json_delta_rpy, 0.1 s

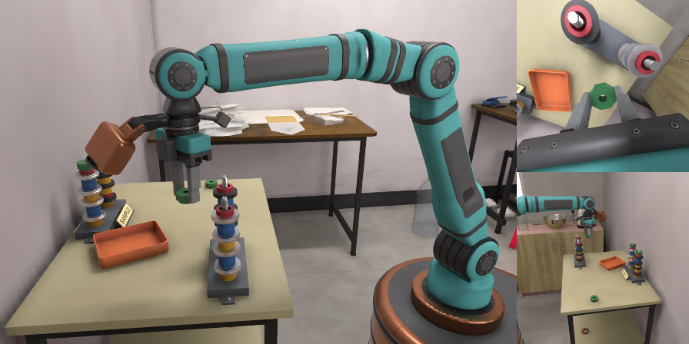R 810 316 189, 0 0 -100, -72 70 0, 38. Camera 669 1002 489, 1 -94 -35, -100 0 -1

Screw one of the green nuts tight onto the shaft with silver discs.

{"arm": {"position": {"x": -5.4, "y": 2.3, "z": 8.6}, "rotation": {"roll": 0.4, "pitch": 0.2, "yaw": 4.0}, "grip": 0.25}}
